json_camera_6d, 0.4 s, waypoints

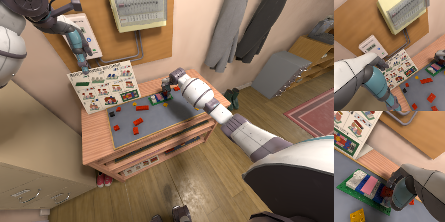R -1 -156 976, 0 62 78, -42 -71 56, 30, tips 21 32 152, 33 82 154, 9 83 154. L -324 -204 477, 0 62 78, 33 74 -59, 119, tips 22 14 152, 30 -130 154, 6 -130 154. Camera 1496, 0 -62 -78
{"right": {"position": [-0.001, -0.156, 0.976], "rotation": [-0.906, 0.331, -0.263, -0.423, -0.712, 0.561], "gripper": 0.030, "thumb": [0.021, 0.032, 0.152], "index": [0.033, 0.082, 0.154], "middle": [0.009, 0.083, 0.154]}, "left": {"position": [-0.324, -0.204, 0.477], "rotation": [0.943, -0.261, 0.205, 0.332, 0.737, -0.589], "gripper": 0.119, "thumb": [0.022, 0.014, 0.152], "index": [0.030, -0.130, 0.154], "middle": [0.006, -0.130, 0.154]}}

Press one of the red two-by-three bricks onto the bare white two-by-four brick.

{"right": {"position": [0.012, -0.184, 0.963], "rotation": [-0.901, 0.341, -0.267, -0.433, -0.710, 0.555], "gripper": 0.042, "thumb": [0.021, 0.026, 0.153], "index": [0.033, 0.090, 0.154], "middle": [0.009, 0.089, 0.154]}, "left": {"position": [-0.324, -0.204, 0.477], "rotation": [0.944, -0.260, 0.206, 0.331, 0.739, -0.587], "gripper": 0.119, "thumb": [0.022, 0.014, 0.152], "index": [0.030, -0.130, 0.154], "middle": [0.006, -0.130, 0.154]}}
